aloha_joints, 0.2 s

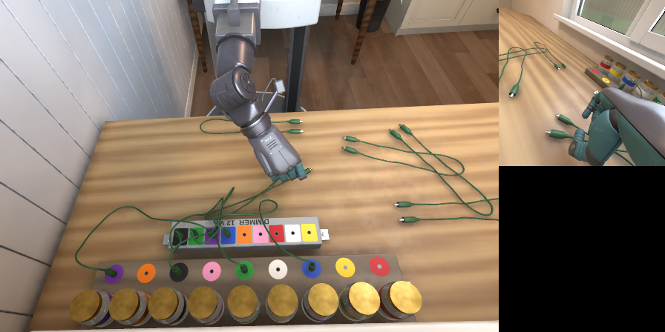R joints -5 78 41 38 -59 -42, 601 168 37, -18 23 -96, 79 61 0, 7, tips 17 29 104, 18 66 105, 6 36 87, -8 31 78, -19 32 71. Torso joints 609. Base. Camera 964 145 582, -55 -11 -83, -13 99 -5
[-0.081, 1.368, 0.041, 0.666, -1.022, -0.732, 0.08, 0.017, 0.029, 0.104, 0.018, 0.066, 0.105, 0.006, 0.036, 0.087, -0.008, 0.031, 0.078, -0.019, 0.032, 0.071, 0.609, 0.000, 0.000, 0.000]

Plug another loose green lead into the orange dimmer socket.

[-0.096, 1.364, 0.037, 0.658, -1.003, -0.725, 0.07, 0.017, 0.029, 0.104, 0.018, 0.066, 0.105, 0.006, 0.036, 0.087, -0.008, 0.032, 0.078, -0.018, 0.032, 0.071, 0.609, 0.000, 0.000, 0.000]
